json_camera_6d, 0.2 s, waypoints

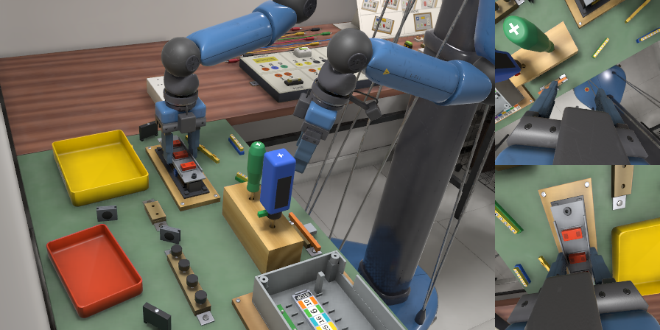R -146 -26 1113, -8 82 57, -89 20 -41, 46. L 105 -22 987, -30 75 59, 24 -54 81, 74. Base. Camera 684, 8 -82 -57
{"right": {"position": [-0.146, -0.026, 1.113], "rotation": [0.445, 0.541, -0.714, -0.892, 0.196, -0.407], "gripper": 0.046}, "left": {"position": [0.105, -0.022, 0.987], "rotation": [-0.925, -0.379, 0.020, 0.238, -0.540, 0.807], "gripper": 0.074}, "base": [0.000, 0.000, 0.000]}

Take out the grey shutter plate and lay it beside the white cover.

{"right": {"position": [-0.145, -0.034, 1.108], "rotation": [0.447, 0.533, -0.718, -0.891, 0.194, -0.410], "gripper": 0.036}, "left": {"position": [0.105, -0.022, 0.987], "rotation": [-0.926, -0.378, 0.010, 0.229, -0.540, 0.810], "gripper": 0.074}, "base": [0.000, 0.000, 0.000]}
